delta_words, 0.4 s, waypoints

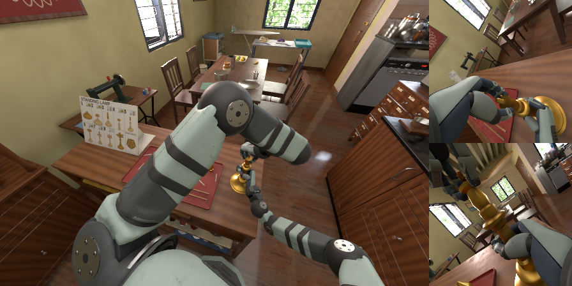R 117 593 401, -74 2 68, 68 -2 74, 0, tips 13 39 102, 18 42 105, 4 36 102, -10 38 102. L 143 485 374, -1 100 0, 57 1 -82, 20, tips 13 -21 104, 21 -54 105, 5 -54 105, -9 -34 53. Base. Head 33 46. Camera 1548, 0 72 69, 100 0 0

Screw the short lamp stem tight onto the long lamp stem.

R right 2 tipaway 0t507511495i498483491m500499499r500500500 L left 1 up 2 cw 33 close 15t501484496i499508497m501507497r500500498 B500500500
